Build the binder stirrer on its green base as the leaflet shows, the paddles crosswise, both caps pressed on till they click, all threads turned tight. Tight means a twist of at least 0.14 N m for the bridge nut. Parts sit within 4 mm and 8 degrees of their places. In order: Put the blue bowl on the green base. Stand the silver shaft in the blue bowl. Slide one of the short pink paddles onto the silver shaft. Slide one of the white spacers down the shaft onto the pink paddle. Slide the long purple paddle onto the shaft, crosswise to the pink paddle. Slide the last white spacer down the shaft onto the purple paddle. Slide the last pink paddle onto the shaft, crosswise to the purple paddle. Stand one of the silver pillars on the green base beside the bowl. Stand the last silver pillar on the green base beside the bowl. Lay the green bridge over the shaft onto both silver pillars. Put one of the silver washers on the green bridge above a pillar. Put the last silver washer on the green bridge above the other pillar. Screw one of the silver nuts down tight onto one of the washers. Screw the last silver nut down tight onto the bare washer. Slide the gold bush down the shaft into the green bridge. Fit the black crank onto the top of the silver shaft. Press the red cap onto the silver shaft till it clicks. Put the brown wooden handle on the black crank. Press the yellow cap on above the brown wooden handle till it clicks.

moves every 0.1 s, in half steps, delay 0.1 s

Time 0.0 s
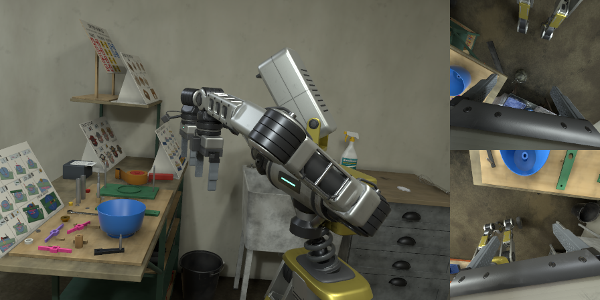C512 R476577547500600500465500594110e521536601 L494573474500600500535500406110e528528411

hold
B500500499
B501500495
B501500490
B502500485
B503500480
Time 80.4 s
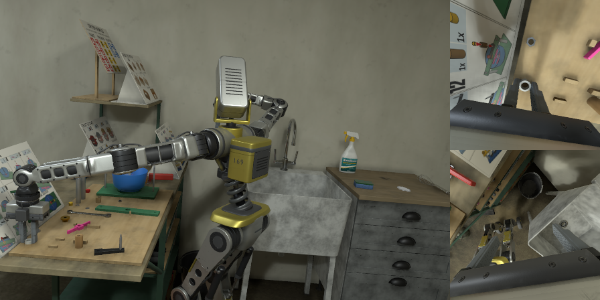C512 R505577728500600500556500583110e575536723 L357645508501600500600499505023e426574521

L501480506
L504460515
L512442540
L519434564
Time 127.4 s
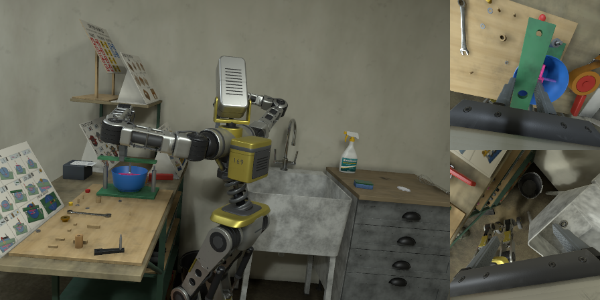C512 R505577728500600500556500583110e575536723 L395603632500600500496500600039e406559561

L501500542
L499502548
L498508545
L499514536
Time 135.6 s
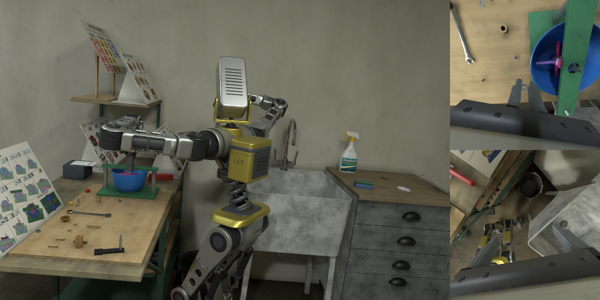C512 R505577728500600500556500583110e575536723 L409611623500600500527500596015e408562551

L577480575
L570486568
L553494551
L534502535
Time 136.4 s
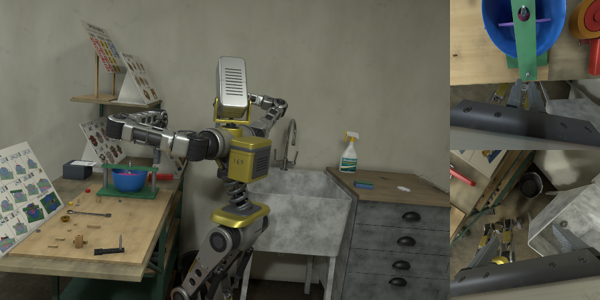C512 R505577728500600500556500583110e575536723 L431606644500600500527500596015e405558577

hold
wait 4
L489504505
L480506511
L478510511
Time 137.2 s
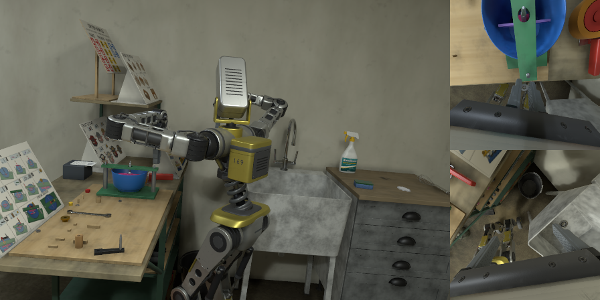C512 R505577728500600500556500583110e575536723 L430607644500600500527500596015e405558576

L483512508
L491508506
hold
L500500500
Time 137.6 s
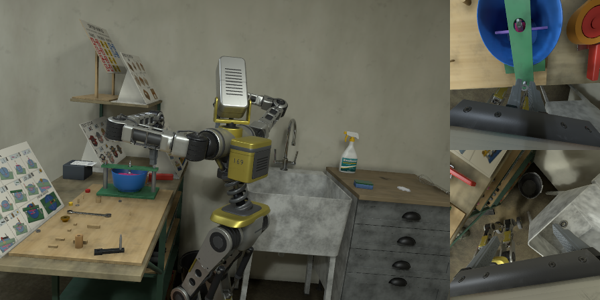C512 R505577728500600500556500583110e575536723 L426609646500600500527500596015e405559577

hold
L500502500
L500510500
L500516500
L500512500
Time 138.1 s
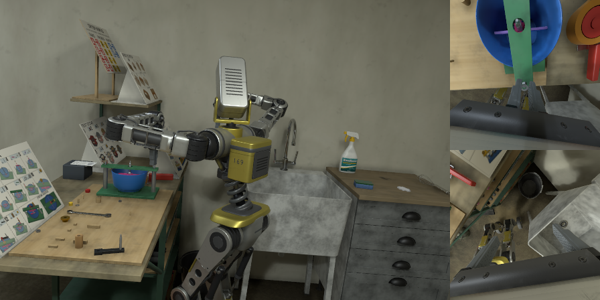C512 R505577728500600500556500583110e575536723 L426610646500600500527500596015e405560577

hold
hold
hold
L500508500
L500516500
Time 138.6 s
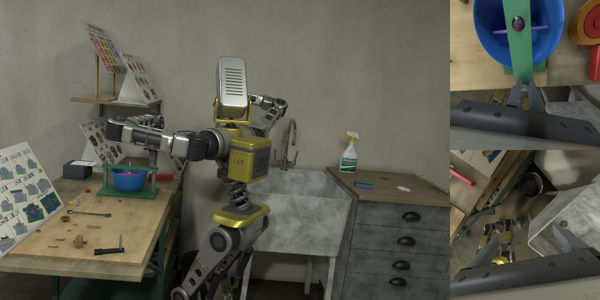C512 R505577728500600500556500583110e575536723 L426611646500600500527500596015e405560577

hold
L500504500
hold
hold
L500502500500500500511
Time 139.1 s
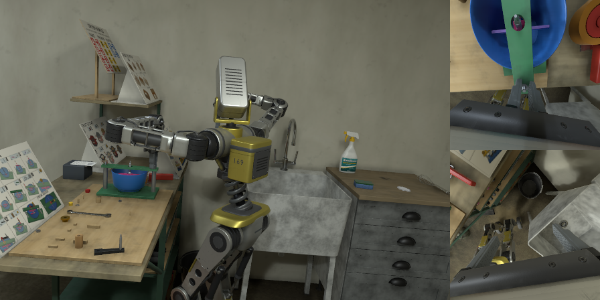C512 R505577728500600500556500583110e575536723 L426613646500600500527500596015e404561577

hold
hold
hold
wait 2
L500484500
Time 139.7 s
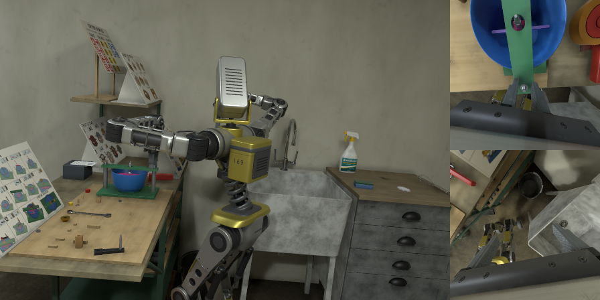C512 R505577728500600500556500583110e575536723 L426613646500600500527500596026e404561577

L498464496e503474495
L481448485e504470481
L463448470
L439470451
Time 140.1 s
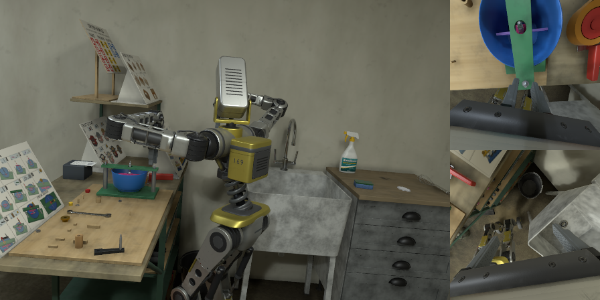C512 R505577728500600500556500583110e575536723 L425607645500600500527500596026e405557575

L420498436500500500503
L415520429
L417532431
L418540432
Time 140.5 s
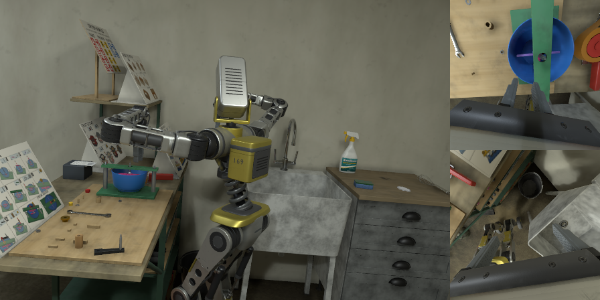C512 R505577728500600500556500583110e575536723 L409604632500600500527500596029e406559561

L418544432
L419548434
L420552436
L422554437
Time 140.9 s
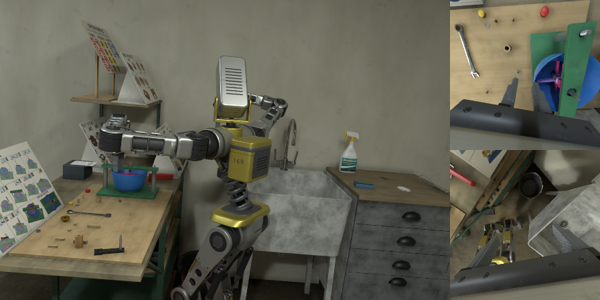C512 R505577728500600500556500583110e575536723 L391614618501600500527500596029e409565548

L423554435
L425558436e508512478
L427560440e506510487
L433558446
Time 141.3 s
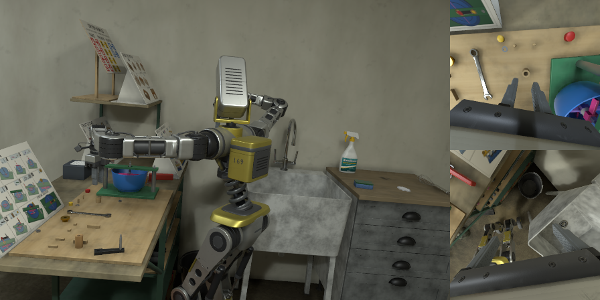C512 R505577728500600500556500583110e575536723 L375626604501600500527500596029e411569542

L441554452501500503503
L458544466
L475530480
L488516492
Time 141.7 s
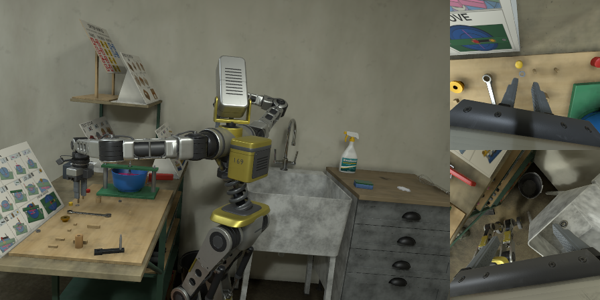C512 R505577728500600500556500583110e575536723 L362637594500600500527500596029e411572542

hold
hold
hold
hold
hold
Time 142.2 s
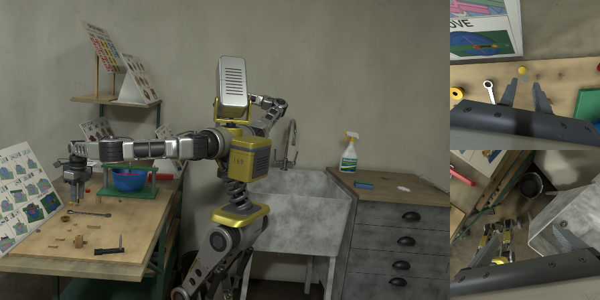C512 R505577728500600500556500583110e575536723 L361639593499600500527500596032e411573542

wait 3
L499514502498500499500
L499528502
L500532500
L499526497
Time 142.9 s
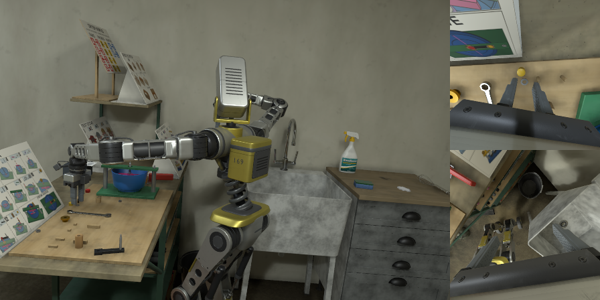C512 R505577728500600500556500583110e575536723 L360643593500600500527500596032e411574543

L500514500
hold
L500504500500500500468
hold
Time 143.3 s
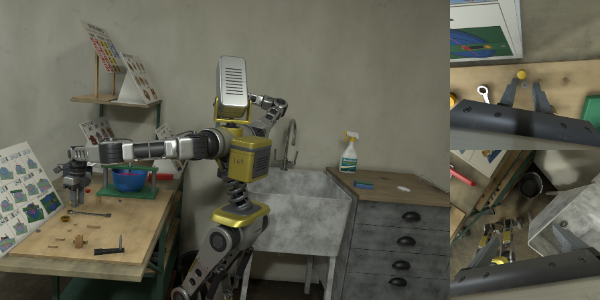C512 R505577728500600500556500583110e575536723 L360645593500600500527500596031e411575544

L500504500
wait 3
L500484500
L501462503
L504434519
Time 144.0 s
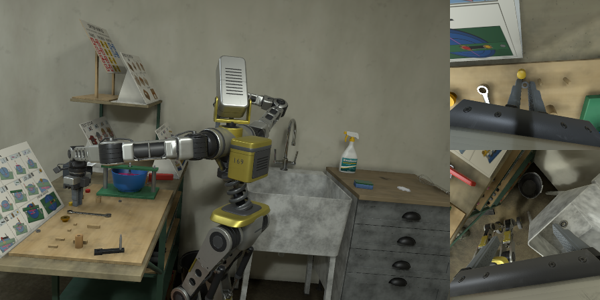C512 R505577728500600500556500583110e575536723 L361644593500600500527500596015e411574543

L511418537
L517416560
L522420578
L526428589e481472552
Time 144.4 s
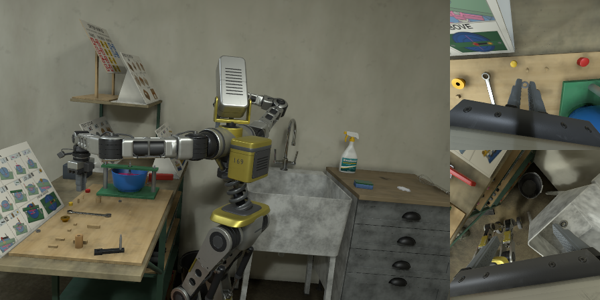C512 R505577728500600500556500583110e575536723 L362628600499600500527500596015e410570546

L527434594e481468562
L528440597
L527446599
L526454596
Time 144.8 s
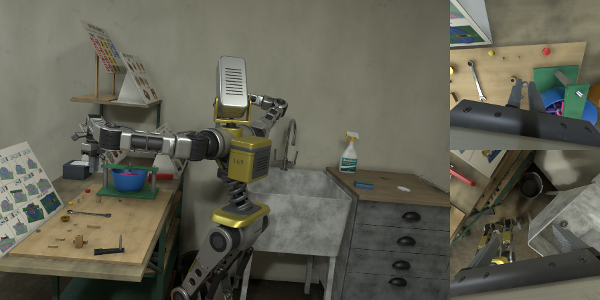C512 R505577728500600500556500583110e575536723 L369614620500600500527500596015e406564559

L525466587
L520482567
L513496545
L505502521
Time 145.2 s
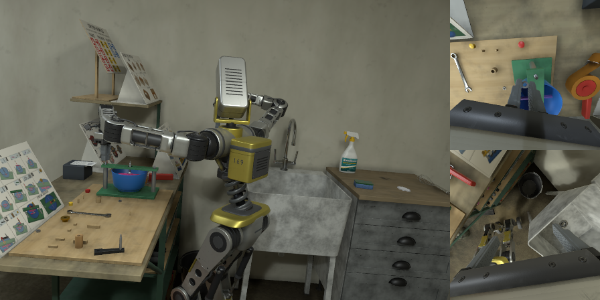C512 R505577728500600500556500583110e575536723 L374606638500600499527501596015e404560574

L501502506
hold
L500500500
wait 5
L492504504
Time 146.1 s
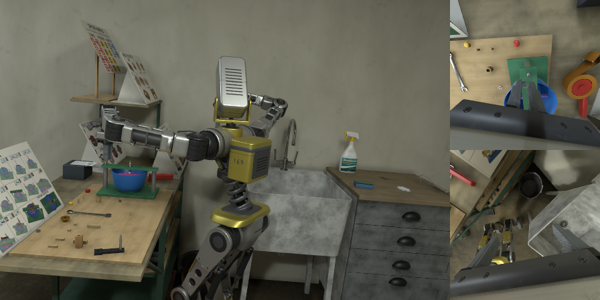C512 R505577728500600500556500583110e575536723 L375606641500600500527500596015e404560576

L486506510
L485510511
L489512509
hold
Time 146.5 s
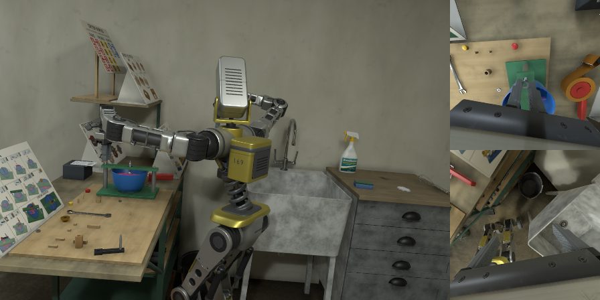C512 R505577728500600500556500583110e575536723 L372608643500600500527500596015e405561579

hold
L500500500
hold
L500502500
L500510500501500498500
L500516500
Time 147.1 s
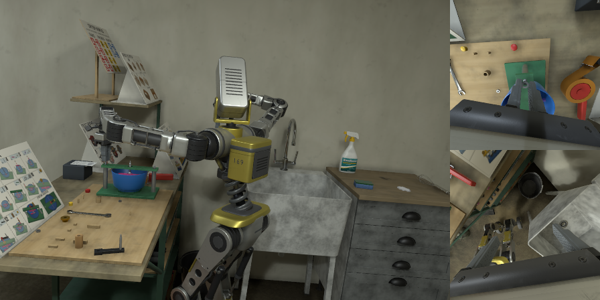C512 R505577728500600500556500583110e575536723 L372609643500600500527500596015e405561580

L500512500
hold
hold
L500508500
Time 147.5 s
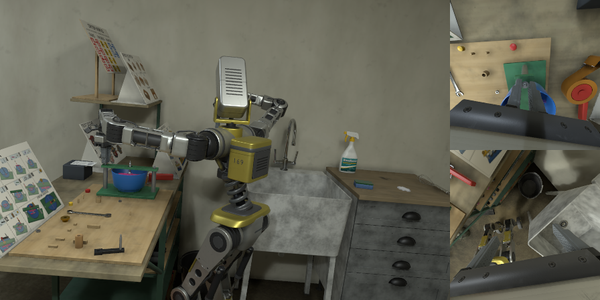C512 R505577728500600500556500583110e575536723 L372611644500600500527500596015e404562579

L500516500
L500514500
hold
hold
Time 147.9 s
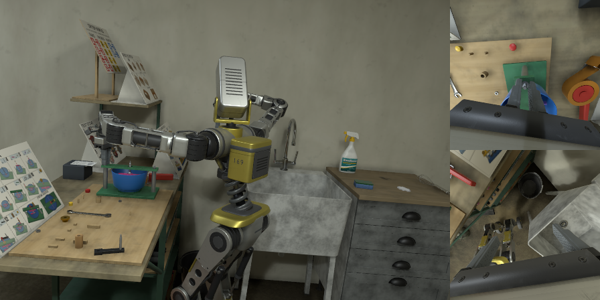C512 R505577728500600500556500583110e575536723 L372613644500600500527500596015e404563579

L500502500500500500511
hold
hold
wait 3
L498482499
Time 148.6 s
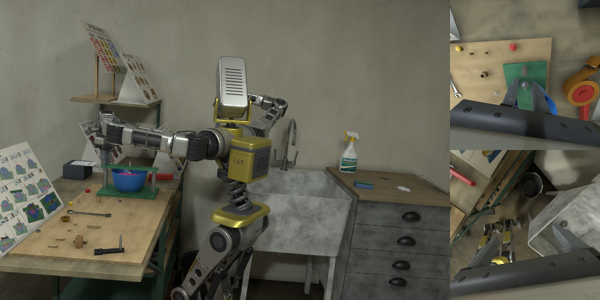C512 R505577728500600500556500583110e575536723 L372613644500600500527500596026e404563579

L499462494500498500500
L496448471500494500500
L492450441500488500500
L488468412500482500500
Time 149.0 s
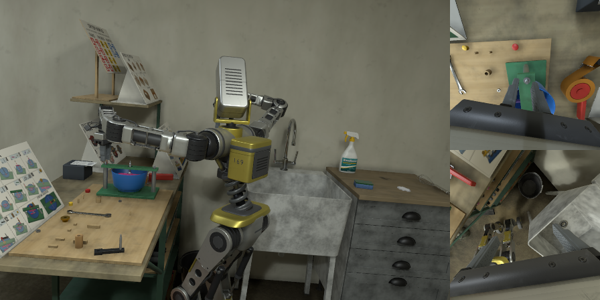C512 R505577728500600500556500583110e575536723 L371606641500600500525500597026e404560577

L484490392500478500500
L484510385498476499500
L484518385499474497500
L485526388501476498500
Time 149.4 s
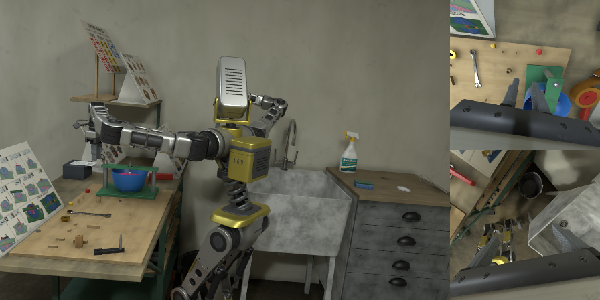C512 R505577728500600500556500583110e575536723 L368603619500600500510500600026e406560559

L485528388500476500500e531508417
L485532388498476499500e531510427
L484534389500476500503
L484538389500478500500
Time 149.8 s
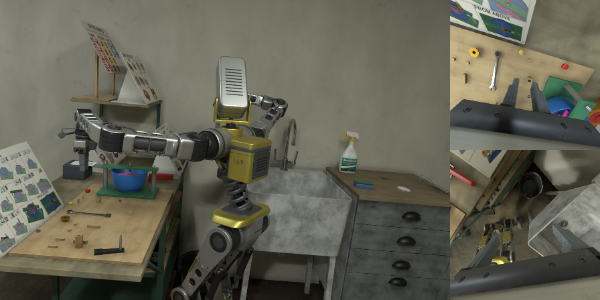C512 R505577728500600500556500583110e575536723 L365609595501600500491500600026e412563541

L484540389500478500500
L484540392498478499500
L484542392497476501500
L484544392499476502500
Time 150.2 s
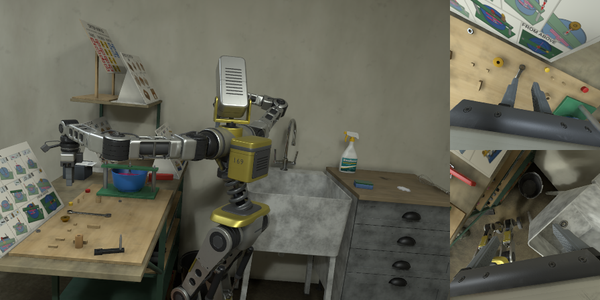C512 R505577728500600500556500583110e575536723 L361618571501600501475500597029e419567529

L486546393500478500500
L485546395500478500500
L485548398500478500500
L486548403500480500500
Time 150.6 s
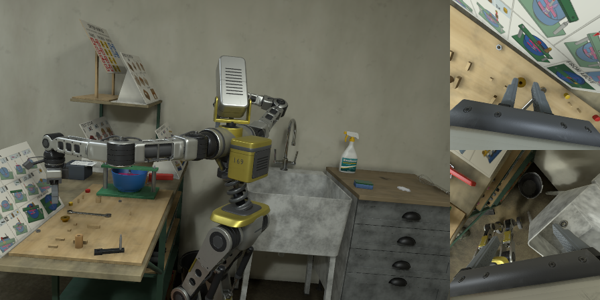C512 R505577728500600500556500583110e575536723 L357627548501600501458500591029e424569523

L488544414499482502500
L491536436499486502500
L496528461500492500500
L498516482
